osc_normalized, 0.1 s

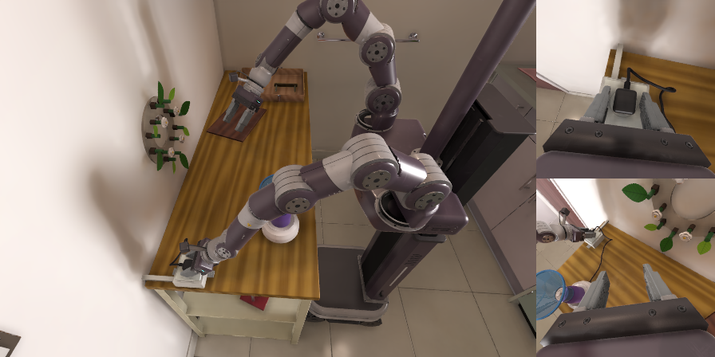R 551 -135 337, 50 50 -71, 71 -70 1, 60. L 665 265 69, 70 0 -72, 0 -100 0, 52. Base. Camera 367 608 897, 6 -66 -75, -100 -7 -1

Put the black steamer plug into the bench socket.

[0.000, 0.000, 0.000, 0.000, 0.000, 0.000, -0.28, -0.002, 0.003, 0.000, 0.003, -0.002, 0.001, -0.13, 0.000, 0.000, 0.000]
